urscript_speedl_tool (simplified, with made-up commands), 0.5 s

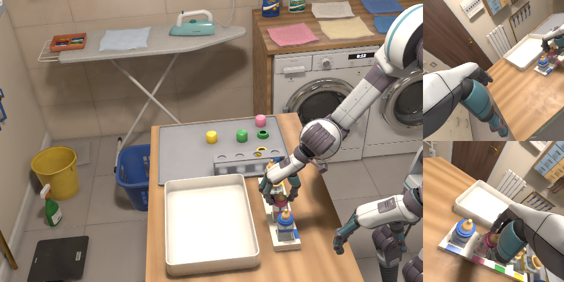R 161 1146 1183, 1 100 0, -100 1 -2, 46, tips 20 24 153, 30 91 155, 5 89 154. L 324 917 771, 0 100 -1, 99 0 -13, 119, tips 21 14 152, 30 -130 154, 6 -130 154. Base. Camera 1268, -4 60 80, 100 6 0

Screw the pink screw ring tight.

right: speedl(in_tool([0.000, 0.000, 0.000, 0.00, 0.00, 0.00]), a=5)
right: rq_move(138)
right: set_thumb([0.002, -0.010, 0.001])
right: set_index([0.000, 0.009, 0.000])
right: set_middle([0.000, 0.011, 0.000])
left: speedl(in_tool([0.000, 0.000, 0.000, 0.00, 0.00, 0.00]), a=5)
left: rq_move(0)
left: set_thumb([0.000, 0.000, 0.000])
left: set_index([0.000, 0.000, 0.000])
left: set_middle([0.000, 0.000, 0.000])
set_base([0.000, 0.000, 0.000])
